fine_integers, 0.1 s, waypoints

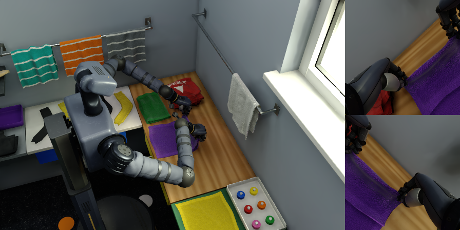R 579 -13 887, 9 1 -100, 99 6 9, 1, tips 16 36 125, 22 52 126, 4 53 128, -13 48 122, -28 49 109. L 606 183 886, 8 -3 -100, -95 29 -8, 0, tips 15 -38 125, 21 -53 126, 4 -51 127, -12 -47 122, -28 -49 109. Base. Camera -101 -1083 2397, 30 62 -73, 90 -44 -1
57901,-1350,88685,21084,22461,1002,113,1603,3635,12537,2153,5226,12624,403,5271,12798,-1253,4761,12184,-2791,4860,10950,60554,18291,88561,-18351,24873,-1052,0,1513,-3772,12549,2080,-5337,12628,372,-5143,12740,-1234,-4746,12188,-2796,-4926,10949,0,0,0

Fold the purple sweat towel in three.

53191,-581,90958,20672,22027,1824,0,2101,8047,10143,1820,2603,11316,511,3552,11842,-1244,4717,12166,-2774,4902,10946,56027,19083,90756,-17574,24163,-2898,0,2092,-8120,10083,1903,-2907,11416,531,-3634,11895,-1234,-4815,12182,-2784,-5015,10947,27,0,-1
